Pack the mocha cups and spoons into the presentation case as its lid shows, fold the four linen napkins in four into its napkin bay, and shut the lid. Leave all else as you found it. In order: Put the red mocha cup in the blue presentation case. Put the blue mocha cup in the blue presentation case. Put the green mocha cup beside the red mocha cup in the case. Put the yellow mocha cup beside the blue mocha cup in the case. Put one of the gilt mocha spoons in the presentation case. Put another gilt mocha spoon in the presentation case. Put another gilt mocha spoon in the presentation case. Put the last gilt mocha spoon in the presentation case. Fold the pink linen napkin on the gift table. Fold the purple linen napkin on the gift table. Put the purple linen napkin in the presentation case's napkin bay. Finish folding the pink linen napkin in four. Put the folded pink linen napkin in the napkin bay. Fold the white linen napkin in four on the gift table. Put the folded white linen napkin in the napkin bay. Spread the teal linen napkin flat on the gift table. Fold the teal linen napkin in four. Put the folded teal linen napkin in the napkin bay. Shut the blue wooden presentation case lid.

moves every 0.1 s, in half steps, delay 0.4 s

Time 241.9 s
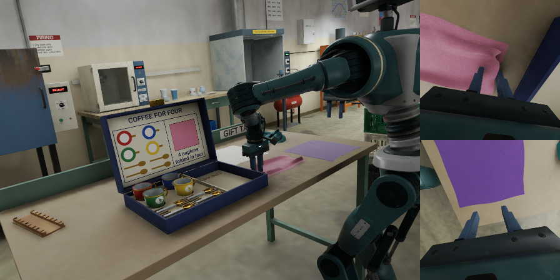C514 R649577627492599494437500578050e727506623 L541610548502600502423503436028e524525480

hold
hold
hold
L498506499499500502494
hold
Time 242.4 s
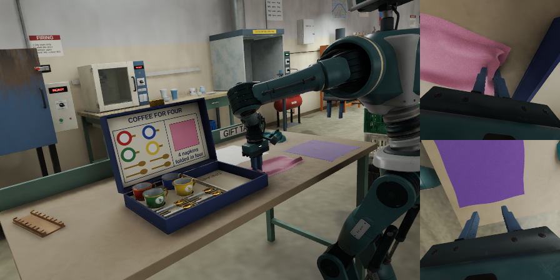C514 R649577627492599494437500578050e727506623 L541610548503600502423504436017e524525480

hold
L500506497500500500494
hold
hold
hold
L498506496497500500495
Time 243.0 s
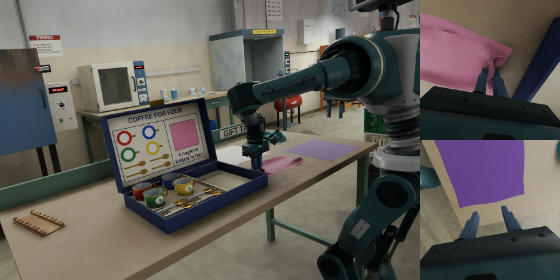C514 R649577627492599494437500578050e727506623 L541610548502600502423503436012e524525480

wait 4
L498506499500500500500
hold
hold
hold
L500504497
L500500497
L500498500
L500494500
L502490501
L502488501
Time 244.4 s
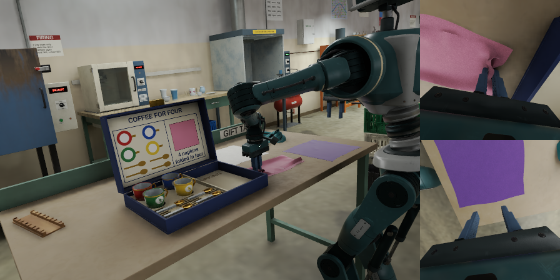C514 R649577627492599494437500578050e727506623 L541610548503600502423504436012e524525480

L503488502499500502500
L505486504e497488508
L506482505498500503500
L506482505
L506484505
